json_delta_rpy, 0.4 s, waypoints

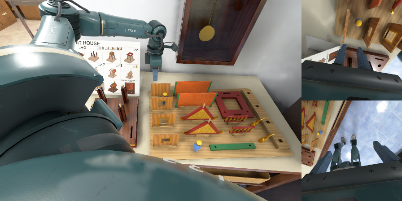R 382 -166 454, 0 0 -100, 0 -100 0, 110. L 454 454 194, 0 0 -100, -64 -77 0, 29. Base. Head 49 49. Camera 81 59 630, 44 50 -75, 75 -66 0

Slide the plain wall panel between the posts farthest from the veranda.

{"right": {"position": {"x": -0.2, "y": 0.1, "z": 0.2}}, "left": {"position": {"x": 43.6, "y": 2.4, "z": -40.7}, "rotation": {"roll": 0.2, "pitch": -0.4, "yaw": -0.1}}}
